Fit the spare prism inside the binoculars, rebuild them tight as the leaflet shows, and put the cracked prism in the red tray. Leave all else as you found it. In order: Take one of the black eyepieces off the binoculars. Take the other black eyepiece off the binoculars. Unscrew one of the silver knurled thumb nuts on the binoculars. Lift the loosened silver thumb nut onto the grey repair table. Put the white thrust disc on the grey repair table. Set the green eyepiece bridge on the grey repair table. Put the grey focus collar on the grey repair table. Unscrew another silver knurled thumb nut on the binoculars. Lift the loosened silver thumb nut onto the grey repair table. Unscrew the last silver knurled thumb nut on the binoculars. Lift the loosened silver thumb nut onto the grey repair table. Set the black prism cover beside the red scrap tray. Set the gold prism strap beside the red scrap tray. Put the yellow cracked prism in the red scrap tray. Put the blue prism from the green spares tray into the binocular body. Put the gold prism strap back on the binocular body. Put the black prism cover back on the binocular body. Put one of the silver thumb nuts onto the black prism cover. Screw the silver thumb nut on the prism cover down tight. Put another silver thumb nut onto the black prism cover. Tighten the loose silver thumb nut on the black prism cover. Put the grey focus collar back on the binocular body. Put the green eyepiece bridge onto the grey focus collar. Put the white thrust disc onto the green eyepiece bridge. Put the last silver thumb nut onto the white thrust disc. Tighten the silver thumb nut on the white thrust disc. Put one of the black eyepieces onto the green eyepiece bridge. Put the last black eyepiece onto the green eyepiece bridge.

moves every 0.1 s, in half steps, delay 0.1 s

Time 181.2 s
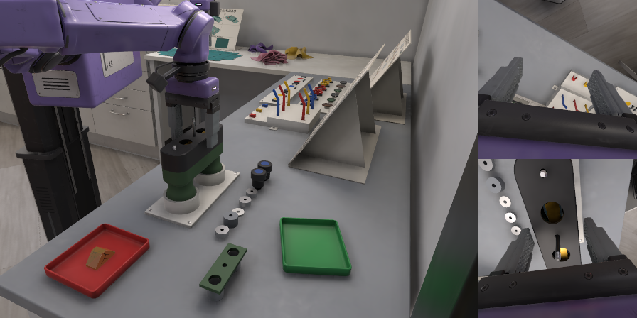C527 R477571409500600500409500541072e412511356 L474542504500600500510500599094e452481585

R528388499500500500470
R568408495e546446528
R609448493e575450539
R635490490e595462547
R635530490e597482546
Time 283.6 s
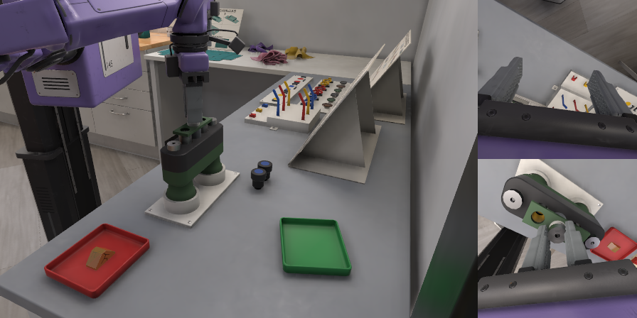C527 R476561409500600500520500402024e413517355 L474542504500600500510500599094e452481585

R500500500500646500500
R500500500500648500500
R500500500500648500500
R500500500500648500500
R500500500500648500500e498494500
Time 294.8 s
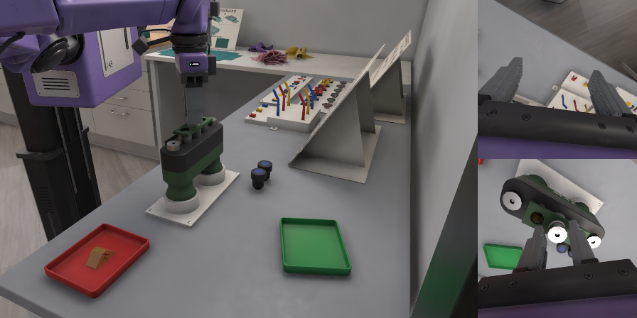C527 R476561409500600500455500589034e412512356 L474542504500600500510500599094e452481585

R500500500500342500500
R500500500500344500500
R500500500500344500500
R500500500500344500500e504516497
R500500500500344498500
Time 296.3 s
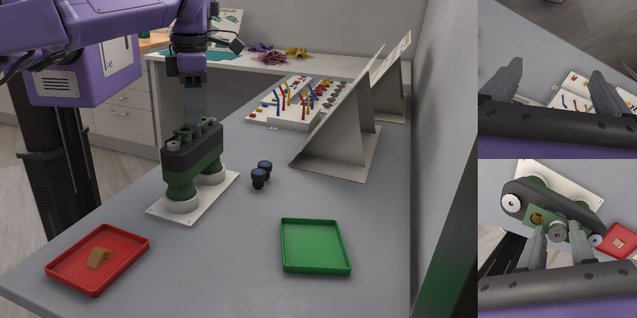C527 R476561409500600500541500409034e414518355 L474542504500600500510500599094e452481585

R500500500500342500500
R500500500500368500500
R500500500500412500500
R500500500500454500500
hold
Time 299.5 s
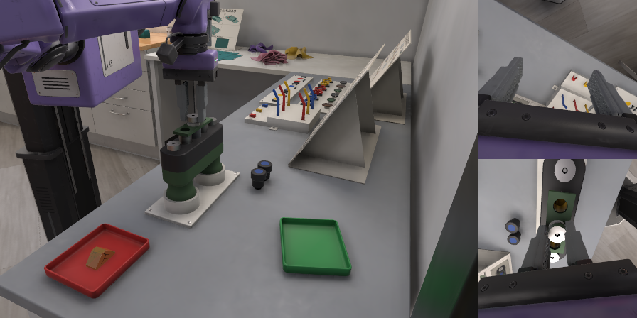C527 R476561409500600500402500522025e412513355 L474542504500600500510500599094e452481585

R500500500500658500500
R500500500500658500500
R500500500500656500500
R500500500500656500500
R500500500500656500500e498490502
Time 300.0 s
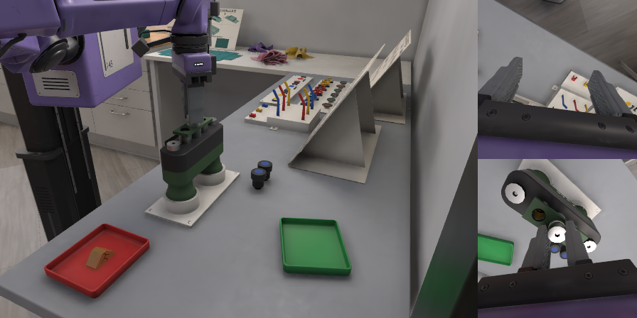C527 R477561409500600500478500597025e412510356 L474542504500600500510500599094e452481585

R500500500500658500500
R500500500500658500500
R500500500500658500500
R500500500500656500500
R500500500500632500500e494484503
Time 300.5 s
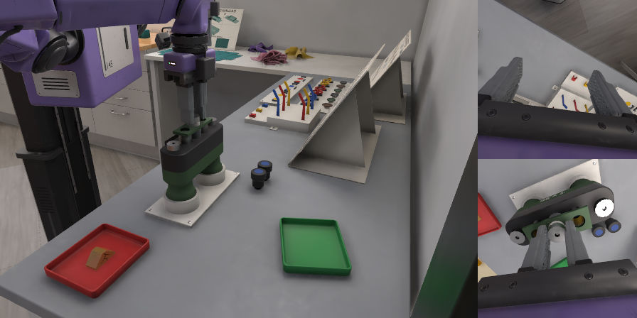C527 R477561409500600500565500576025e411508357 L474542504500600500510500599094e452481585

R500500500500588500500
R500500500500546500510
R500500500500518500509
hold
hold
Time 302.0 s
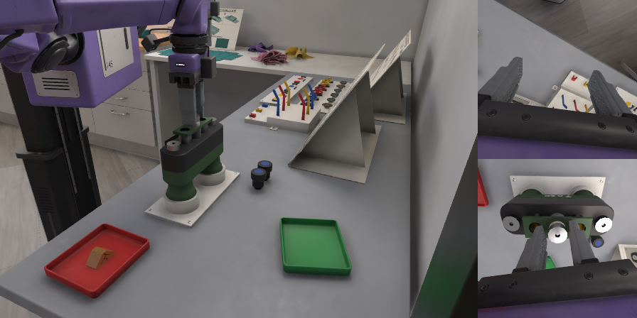C527 R476561409500600500513500599034e411510356 L474542504500600500510500599094e452481585

R500500500500354500500
R500500500500354500500e504516497
R500500500500356500500
R500500500500356500500
R500500500500356500500
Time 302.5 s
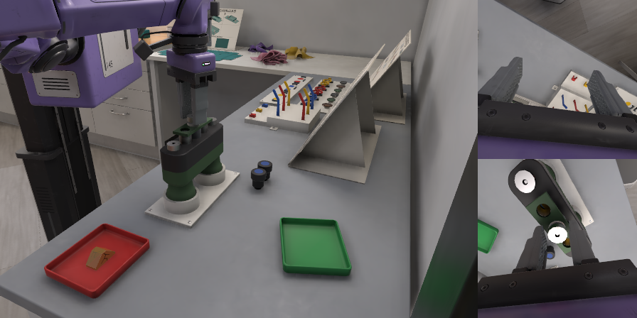C527 R476561409500600500427500568034e412512356 L474542504500600500510500599094e452481585

R500500500500354500500
R500500500500354500500
R500500500500354500500
R500500500500356498500e504514499
R500500500500356498500
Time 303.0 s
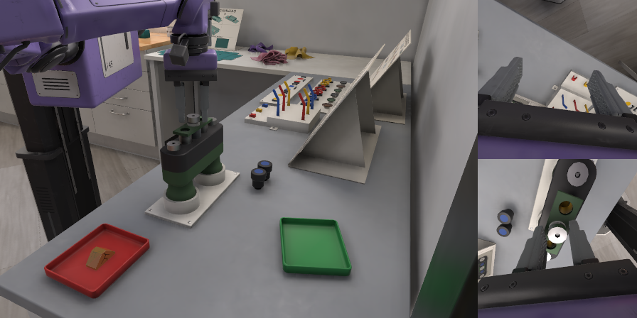C527 R477561409500600500402500480034e413514355 L474542504500600500510500599094e452481585

R500500500500356498500
R500500500500354500500
R500500500500378500500
R500500500500418500500
hold
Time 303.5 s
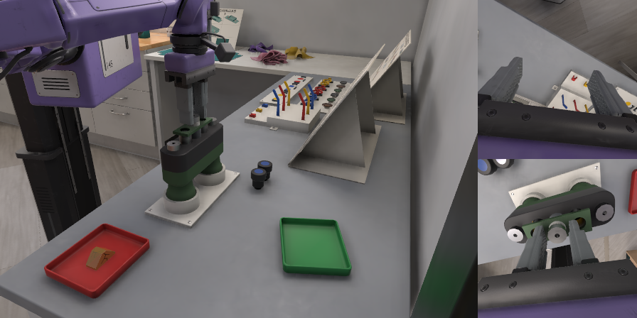C527 R477561409500600500464500407034e413516355 L474542504500600500510500599094e452481585

hold
hold
hold
hold
R498500502500500500486
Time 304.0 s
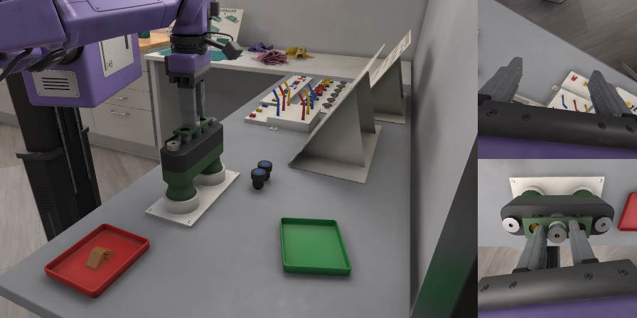C527 R477561409500600500475500403034e413516355 L474542504500600500510500599094e452481585

hold
hold
hold
R500500500500506500500
R500500500500538500492
R500500500500576500500e500500500
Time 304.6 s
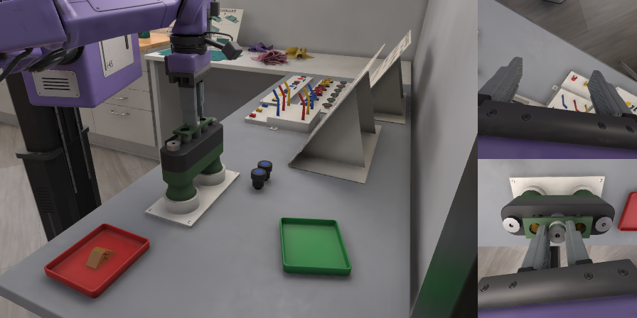C527 R477561409500600500474500403025e413516355 L474542504500600500510500599094e452481585

R500500500500608500500
R500500500500624500500
R500500500500630500500
R500500500500632500500
R500500500500632500500
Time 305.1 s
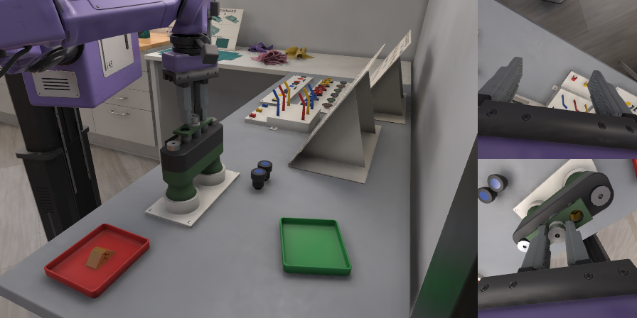C527 R477561409500600500413500451025e413515355 L474542504500600500510500599094e452481585

R500500500500632500500e498494500
R500500500500634500500
R500500500500634500500
R500500500500634500500
R500498500500628500500
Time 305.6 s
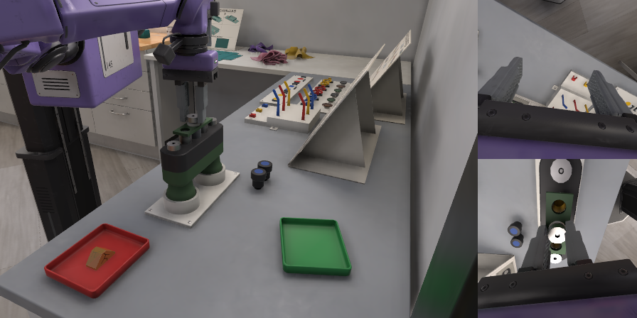C527 R476561409500600500404500527025e412513355 L474542504500600500510500599094e452481585

R500498500500606500500
R500498500500580500500
R500498500500558500500
R500498500500546500500
R500498500500542500500e502504500
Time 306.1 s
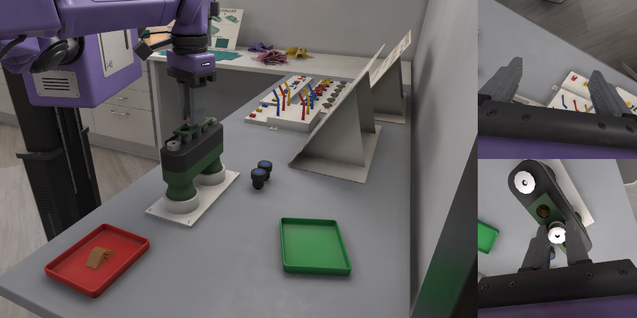C527 R476561409500600500436500577025e412511356 L474542504500600500510500599094e452481585

R500498500500540500500
R500498500500540500500
R500498500500540500500
R500498500500540500500
R500498500500538500500
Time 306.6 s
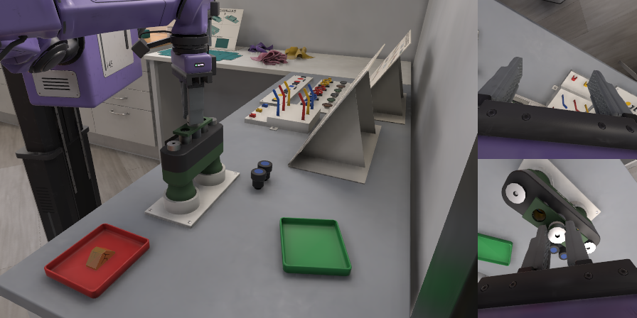C527 R476561409500600500461500592025e412511356 L474542504500600500510500599094e452481585

R500498500500532500500
R500498500500524500500
R500498500500518500500
R500498500500516500500
R500498500500516500500
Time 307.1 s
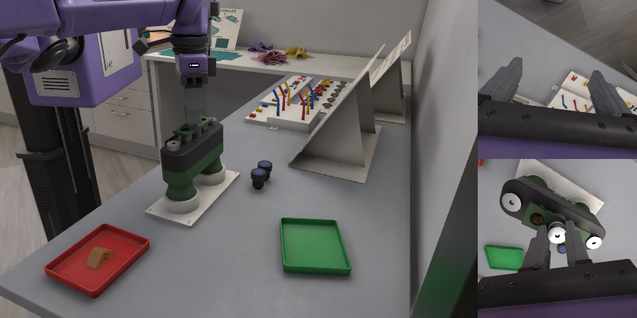C527 R476561409500600500477500597025e412511356 L474542504500600500510500599094e452481585

R500498500500514500500
R500498500500514500500
R500500500500500500500
R500500500500496500500
hold
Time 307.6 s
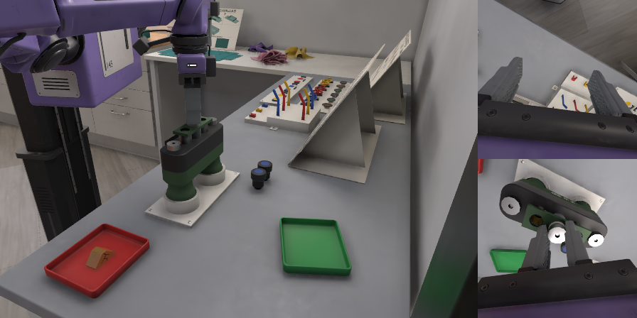C527 R476561409500600500482500598025e412511356 L474542504500600500510500599094e452481585

hold
hold
R500500500500498500517
hold
hold
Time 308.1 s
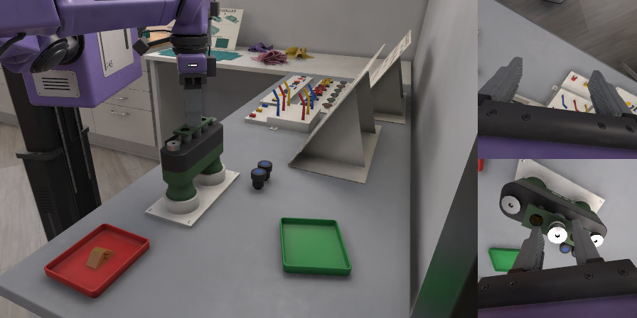C527 R476561409500600500480500598042e412511356 L474542504500600500510500599094e452481585

hold
R500498500
R502480502500490500500
R509460502500478500510
R540450508500460500500
R576456514500446500500
R612474521500434500500
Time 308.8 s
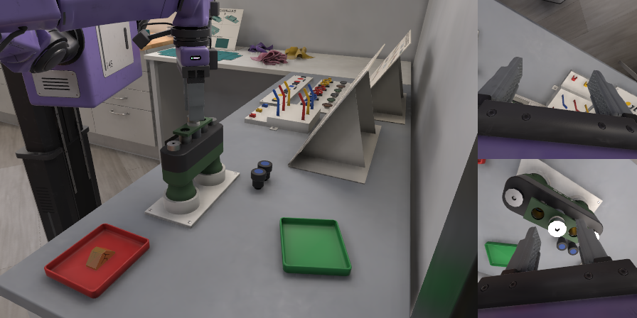C527 R479556410500600500468500595052e416507358 L473542504500600500510500599094e452481585

R633494525500428500500e608474550
R636520527500426498500e610496552
R627546526502426498500
R602574521502430498500
R578594515502434498500
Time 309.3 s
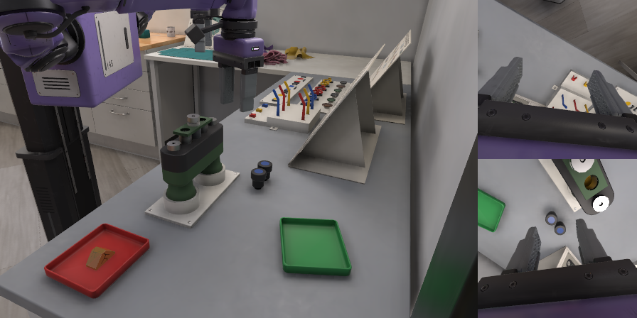C527 R503557414499600500429499570052e435505368 L474542504500600500510500599094e452481585

R551610509502442498500
R529618504499450496500e529560504
R513622504499464496500e518560499
R504620501e511558496
R500604500
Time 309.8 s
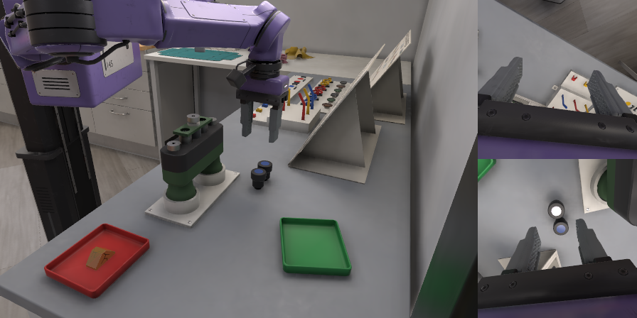C527 R511578416500600500409500542052e442515370 L474542504500600500510500599094e452481585

R500584498
R498554498
hold
hold
R500504500
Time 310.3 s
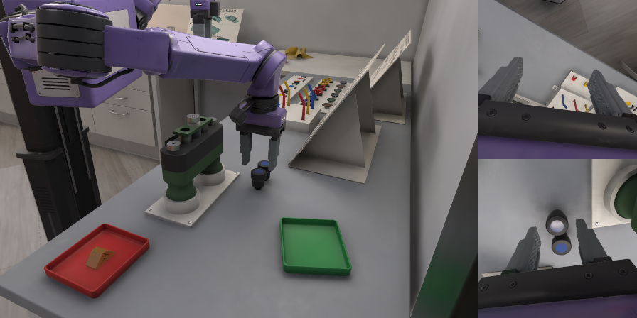C527 R511591416500600500408500540052e443519370 L474542504500600500510500599094e452481585

hold
hold
R500518500
R500534500500502502500
R500544498
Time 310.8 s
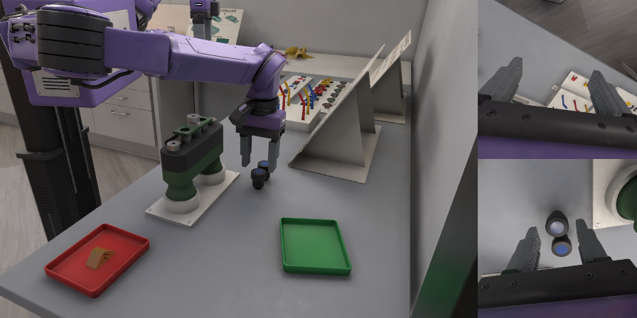C527 R511592416500600500408500540052e443519370 L474542504500600500510500599094e452481585

R500540500
R500526500
R500514500
hold
hold
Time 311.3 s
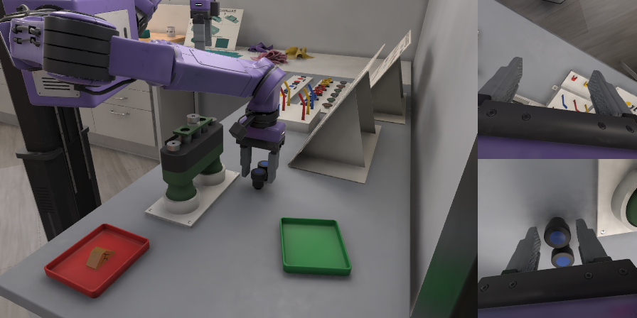C527 R511598416500600500409500541052e444521370 L474542504500600500510500599094e452481585

hold
R500500500500500500475
hold
hold
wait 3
R500476500500500500490
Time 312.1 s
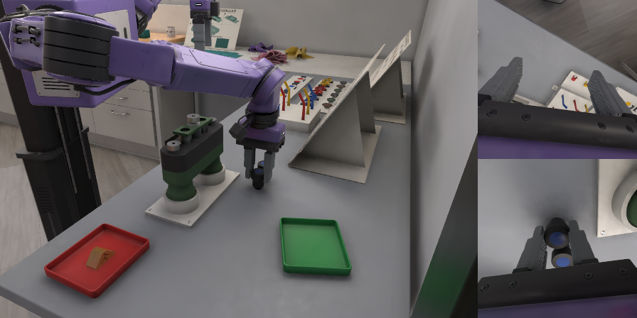C527 R511598416500600500409500541033e444521370 L474542504500600500510500599094e452481585

R500448500e491488494
R500408500
R500380500
R500358500
R500348500e486440503
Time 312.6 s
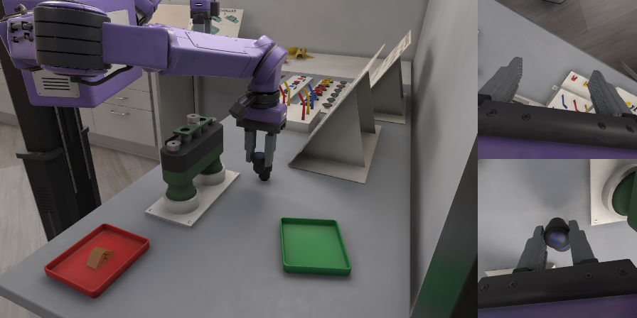C527 R511583416500600500409500541033e442516369 L474542504500600500510500599094e452481585

R494342499e484440503
R485344495e478442500
R460352485e461446489
R432370474
R401400464
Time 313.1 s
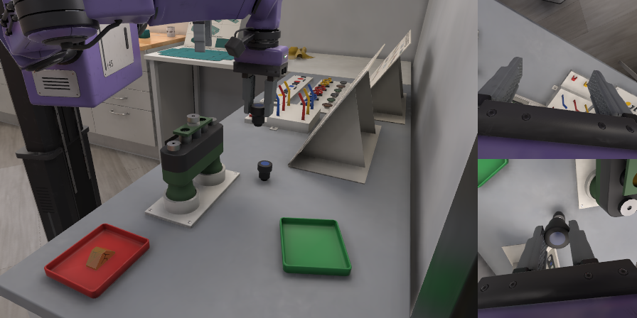C527 R508557415500600500409500541033e439507369 L474542504500600500510500599094e452481585

R377432456
R362462449
R356486449
R367514454
R389540462
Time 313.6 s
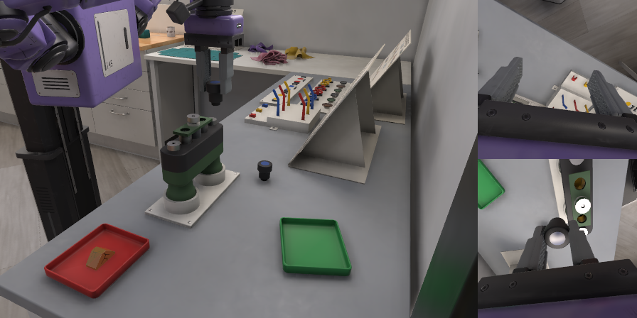C527 R485546406501600500409501541033e420506359 L474542504500600500510500599094e452481585

R424556476
R459560488
R483546495
hold
hold
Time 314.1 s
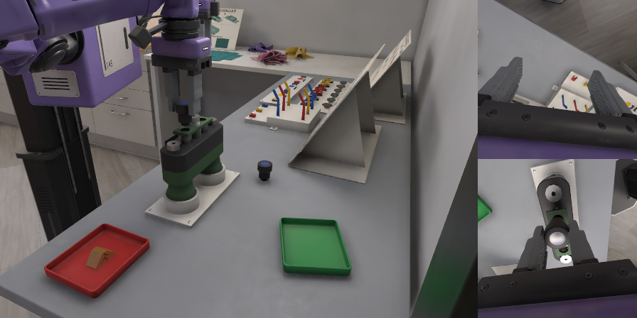C527 R473555402499600500409499541033e406515354 L474542504500600500510500599094e452481585

R498502500
hold
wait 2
R500502500
R498504500
R498506500
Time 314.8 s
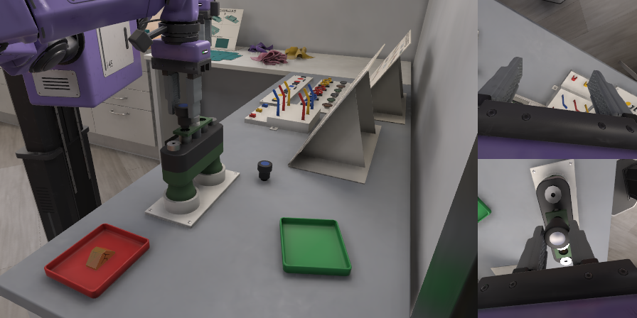C527 R473556402500600500409500541033e406516354 L474542504500600500510500599094e452481585

R498510500
R500512500
R500512500
R500512500
R500512500
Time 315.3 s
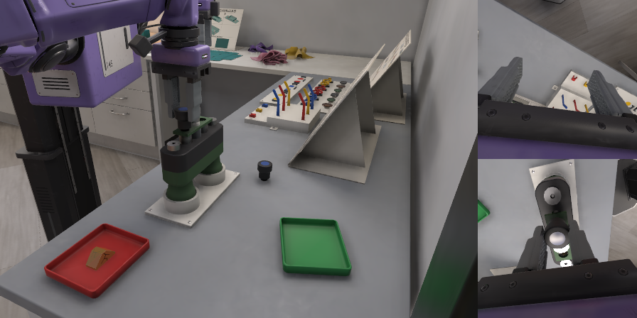C527 R473558402500600500409500541033e406516354 L474542504500600500510500599094e452481585

hold
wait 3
R500508500
R500514500
R500520500
R500526500
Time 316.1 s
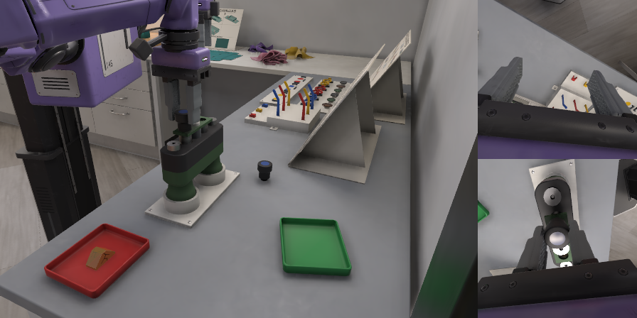C527 R473559402500600500409500541033e406517354 L473542504500600500510500599094e452481585

hold
hold
R500518500
R500510500
R500502500
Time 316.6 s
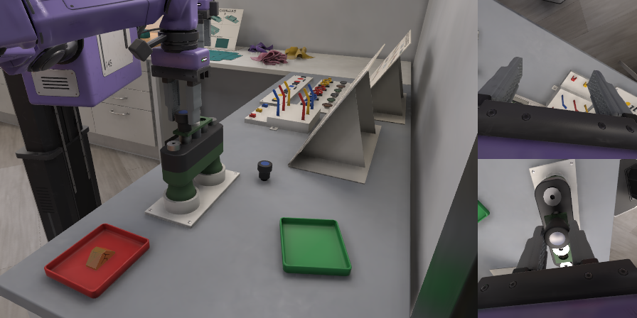C527 R473559402500600500409500541033e406517354 L473542504500600500510500599094e452481585

R500496500
hold
R500494500
hold
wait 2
R498500500
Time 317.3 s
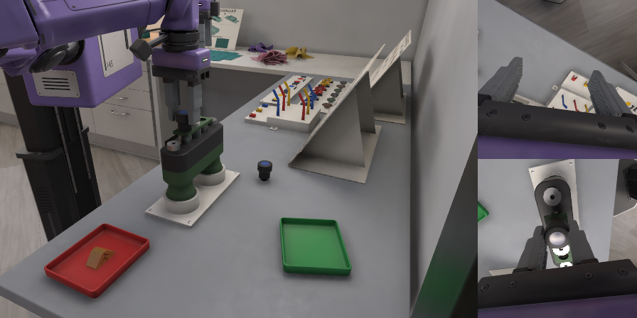C527 R473559402499600500409499541033e406517354 L474542504500600500510500599094e452481585

hold
hold
hold
R500500500500500500519
hold
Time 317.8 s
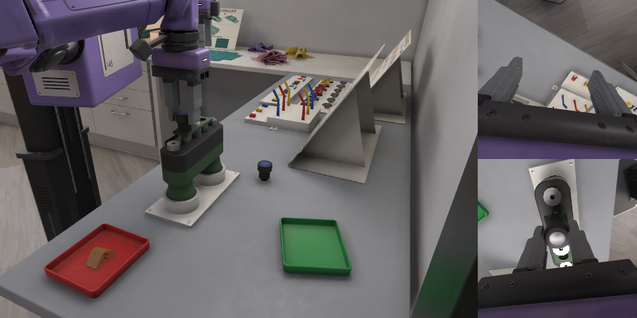C527 R473559402500600500409500541033e406517354 L474542504500600500510500599094e452481585

hold
hold
hold
R500482500
R502460502
R523444512
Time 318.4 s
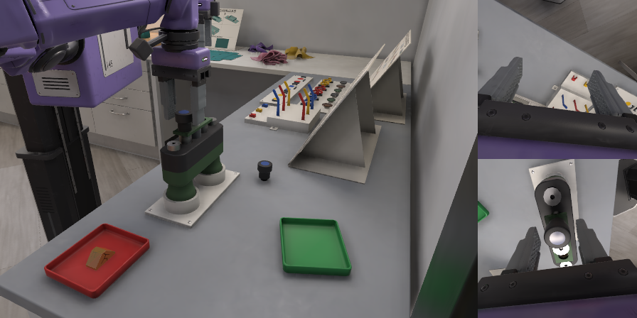C527 R473558402500600500409500541052e406517354 L474542504500600500510500599094e452481585

R552442529
R584456547
R607474561
R621488566e615444557
R627498569
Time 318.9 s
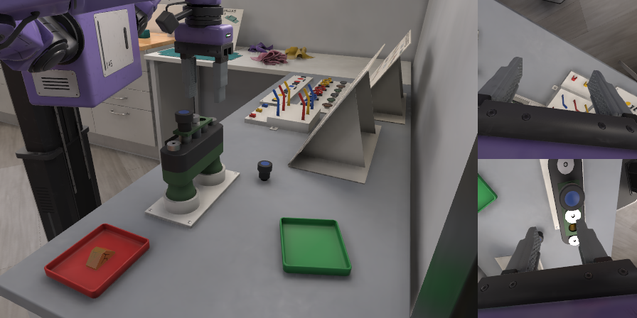C527 R485549408499600500409499541052e416506358 L474542504500600500510500599094e452481585

R625512569
R624528570
R610550562
R591572552e582526553
R568592536
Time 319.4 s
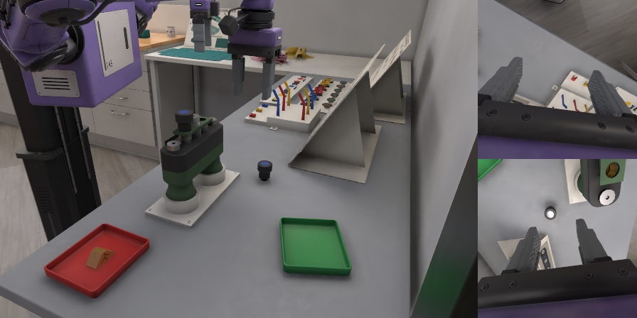C527 R508553421499600500409499541052e438500372 L474542504500600500510500599094e452481585

R545606524
R525614513
R511620506
R504620501e513552495
R500620500e511556494
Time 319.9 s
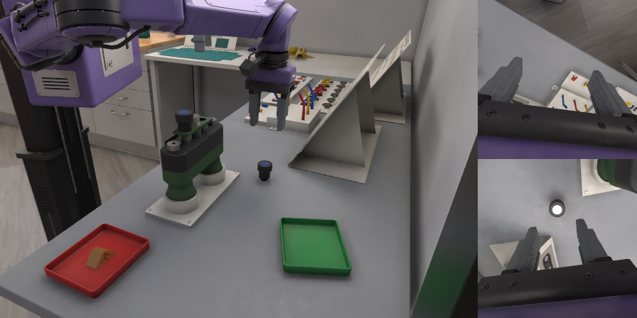C527 R515573425499600500409499541052e448507377 L474542504500600500510500599094e452481585

R500606498
R498586500
R498556500
R498530500
hold
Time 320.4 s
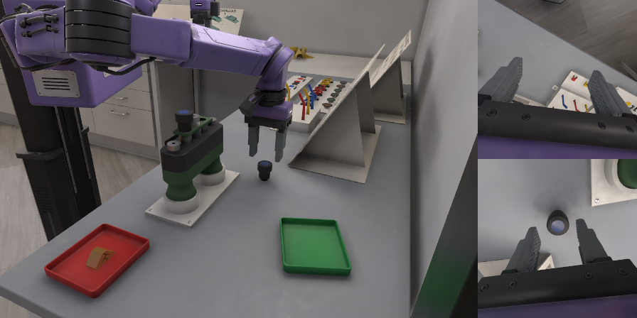C527 R515590425499600500409499541052e450516377 L474542504500600500510500599094e452481585

R500504500
hold
hold
R500518500
R500534502
R498544502
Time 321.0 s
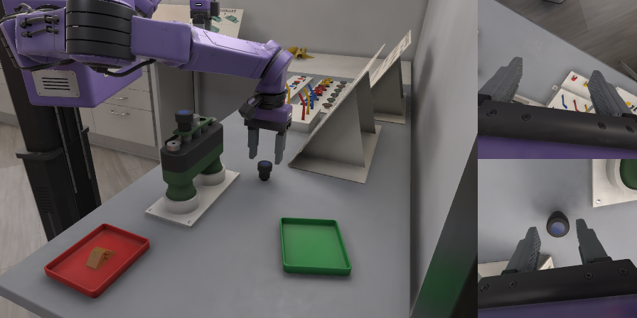C527 R516591425500600500409500541052e450516377 L474542504500600500510500599094e452481585

R500540500
R500526500
hold
hold
R500502500
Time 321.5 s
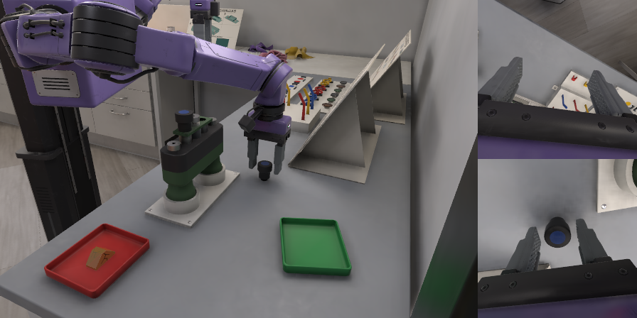C527 R515598425499600500409500541052e451519378 L474542504500600500510500599094e452481585

hold
R500500500500500500475
hold
hold
hold
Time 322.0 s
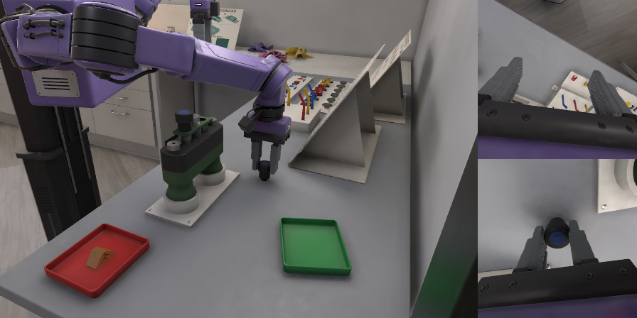C527 R515598425500600500409500541034e451519378 L474542504500600500510500599094e452481585

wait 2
R500478500500500498490e495496495
R500454500e490488492
R500418500
R498390498
R498368500
R498358500500500502500e484440501
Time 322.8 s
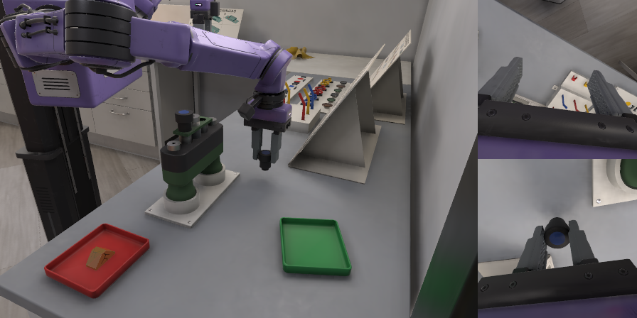C527 R516589425501600500409501541033e449516376 L474542504500600500510500599094e452481585

R496354499e482440503
R487354498e480442502
R468360492e466442492
R444370486e451448479
R415396480
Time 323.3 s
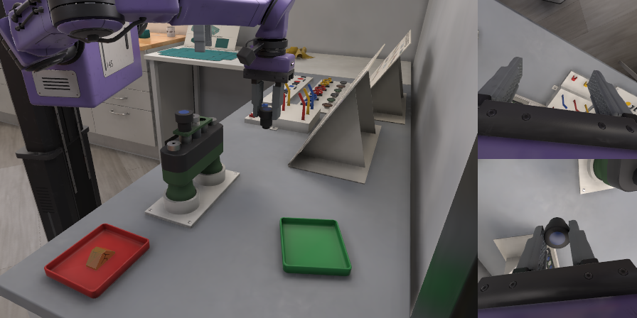C527 R514562425501600500409500541033e445504376 L474542504500600500510500599094e452481585

R389424473
R370454468
R361480468e398512434
R370508470e405528439
R387532475e418542447
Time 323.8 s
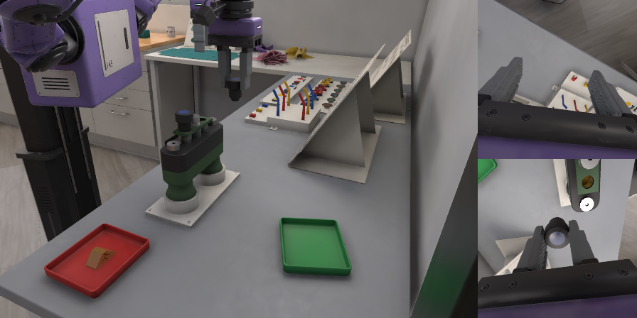C527 R492547419501600500409501541033e426501364 L474542504500600500510500599094e452481585

R423546482
R455550490
R481540498
R494524499
hold
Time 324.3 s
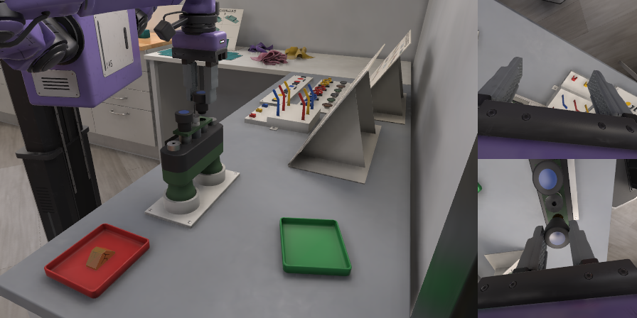C527 R480555417500600500409500541033e419506359 L474542504500600500510500599094e452481585

hold
hold
hold
R500502500
R500504500
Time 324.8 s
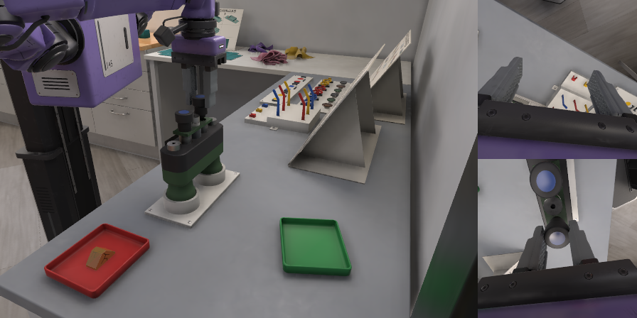C527 R480556416500600500409500541033e419506359 L474542504500600500510500599094e452481585

R500506500
R498510500
R498512500
R498512500
R500512500
